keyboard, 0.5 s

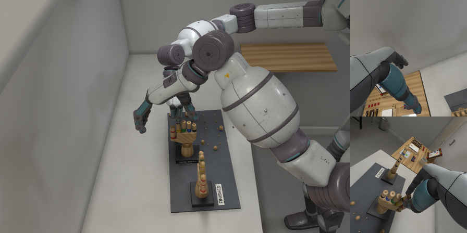R -40 956 987, -1 100 -1, -4 -1 -100, 4, tips 21 41 153, 25 73 155, 9 56 78. L -53 645 655, 0 100 0, 99 0 13, 119, tips 22 14 152, 30 -130 154, 6 -130 154. Base. Camera 1215, -4 69 72, 100 5 0

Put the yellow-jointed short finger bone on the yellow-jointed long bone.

R> f8 x4 thumb 1 -1 0
